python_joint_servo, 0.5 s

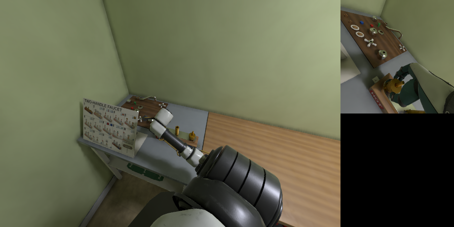R joints 3 27 111 -1 -89 50, 428 -414 102, 0 0 -100, 70 -72 0, 34, tips 15 22 124, 24 72 125, 6 71 125, -10 42 56, -22 42 51. Torso joints 440. Base. Head -48 42. Camera 48 -67 689, 50 -55 -67, -74 -67 0
arm.servo_j([0.059, 0.463, 1.946, -0.021, -1.561, 0.878])
arm.gripper.move(0.034)
arm.move_thumb(0.015, 0.022, 0.124)
arm.move_index(0.024, 0.072, 0.125)
arm.move_middle(0.006, 0.071, 0.125)
arm.move_ring(-0.010, 0.042, 0.056)
arm.move_little(-0.022, 0.042, 0.051)
torso.move(0.440)
base.move(0.000, 0.000, 0.000)
head.move(-0.837, 0.733)

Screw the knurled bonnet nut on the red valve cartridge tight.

arm.servo_j([-0.035, 0.634, 1.997, 0.236, -1.384, 0.709])
arm.gripper.move(0.048)
arm.move_thumb(0.015, 0.015, 0.124)
arm.move_index(0.024, 0.078, 0.125)
arm.move_middle(0.006, 0.078, 0.125)
arm.move_ring(-0.010, 0.040, 0.059)
arm.move_little(-0.021, 0.039, 0.055)
head.move(-0.835, 0.733)
